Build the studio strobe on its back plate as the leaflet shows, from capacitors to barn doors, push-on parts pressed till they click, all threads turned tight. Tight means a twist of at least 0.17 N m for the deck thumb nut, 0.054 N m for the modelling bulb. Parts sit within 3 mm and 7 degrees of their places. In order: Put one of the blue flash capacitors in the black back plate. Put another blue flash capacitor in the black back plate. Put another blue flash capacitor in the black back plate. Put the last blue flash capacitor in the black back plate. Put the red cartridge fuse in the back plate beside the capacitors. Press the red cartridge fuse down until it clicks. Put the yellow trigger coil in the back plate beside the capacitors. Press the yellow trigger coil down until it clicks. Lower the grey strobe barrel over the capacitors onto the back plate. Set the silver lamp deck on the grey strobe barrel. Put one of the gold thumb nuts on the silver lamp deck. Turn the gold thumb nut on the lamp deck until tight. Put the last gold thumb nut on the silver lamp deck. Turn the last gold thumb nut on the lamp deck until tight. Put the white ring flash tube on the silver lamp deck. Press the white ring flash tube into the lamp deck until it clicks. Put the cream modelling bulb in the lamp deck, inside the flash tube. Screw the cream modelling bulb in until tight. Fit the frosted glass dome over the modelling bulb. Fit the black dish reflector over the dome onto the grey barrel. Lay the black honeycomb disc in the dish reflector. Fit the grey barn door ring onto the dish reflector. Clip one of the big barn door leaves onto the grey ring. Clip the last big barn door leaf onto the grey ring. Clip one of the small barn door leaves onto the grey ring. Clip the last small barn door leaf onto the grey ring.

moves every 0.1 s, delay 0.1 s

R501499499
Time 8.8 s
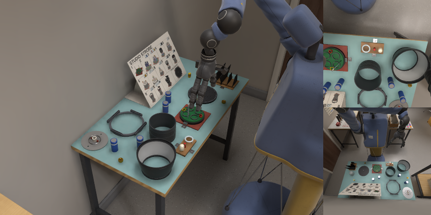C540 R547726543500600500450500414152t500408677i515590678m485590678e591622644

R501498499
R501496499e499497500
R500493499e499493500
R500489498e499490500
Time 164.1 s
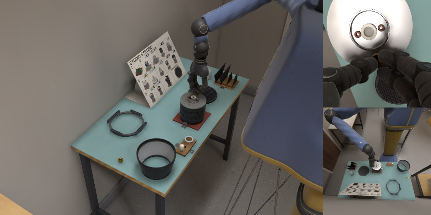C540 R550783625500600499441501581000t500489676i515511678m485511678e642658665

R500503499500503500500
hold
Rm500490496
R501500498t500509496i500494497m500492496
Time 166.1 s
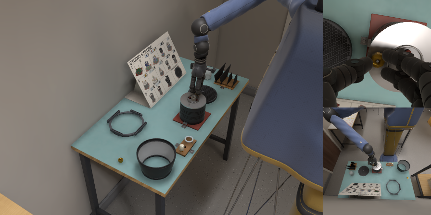C540 R550783625500600500465500406012t500482677i515517678m485517678e640654666

R499498498500455500500
R500499498500454500500e499495501
R501499499500454500500
R500498499500455500500
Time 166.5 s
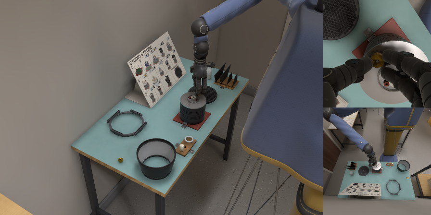C540 R550783625500600500535500406012t500482677i515517678m485517678e639651667

R501499498500455500500
R501499498500454501500e500495500
R500498498500454501500
R499498498500454501500
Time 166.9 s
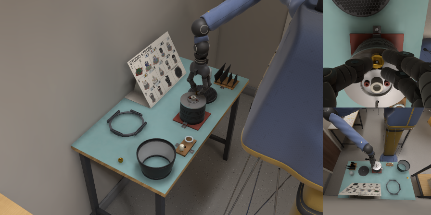C540 R550783625500600500587500451012t500482677i515517678m485517678e638649667

R500499498500455500500
R500499499501455500500e498494501
R500499499500455500500
R500498498500454500500
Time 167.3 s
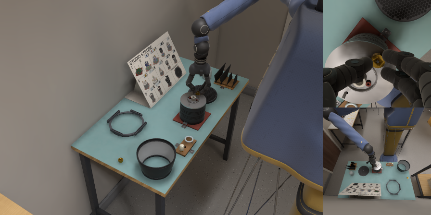C540 R550783625500600500598500519012t500482677i515517678m485517678e637647667

R501498498500454500500
R501499498500454500500e500495501
R501499499500454500500
R500498499500455500500
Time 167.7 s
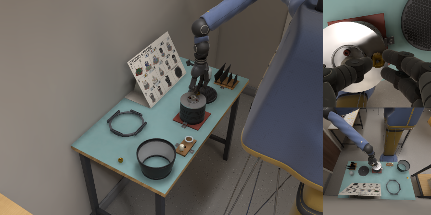C540 R550783625500600500562500579012t500482677i515517678m485517678e636646667

R501499498500455500500e499493501
R500499499500465501500
R500498499500484500500
hold
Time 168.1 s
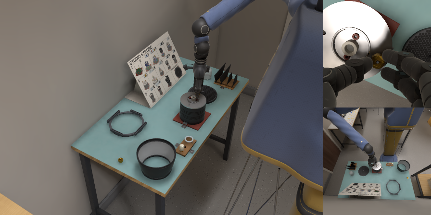C540 R550783625500600500512500599012t500482677i515517678m485517678e635643667

R500498499500500500500
hold
hold
Rt500505500i500495500m500495500
hold
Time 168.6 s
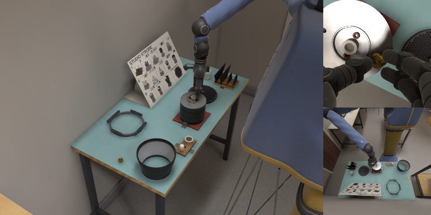C540 R550783625500600500508500600012t500482677i515517678m485517678e635643667

Rt500505500m500495500
Rt500505500i500495500m500494500
Rt500505500i500495500m500495500
Ri500495500m500499500
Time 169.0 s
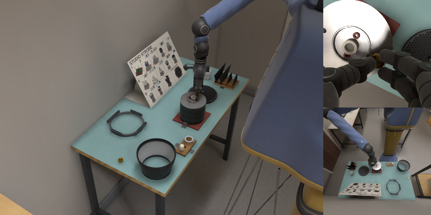C540 R550783625500600500509500600002t500488677i515512678m485512678e635643667

R500501498t500502499i500499499m500497498
R500505498t500506497i500496498m500494497
R501506498500511500500t500510495i500492496m500490496
R501505499501530500500t500510495i500491496m500489496
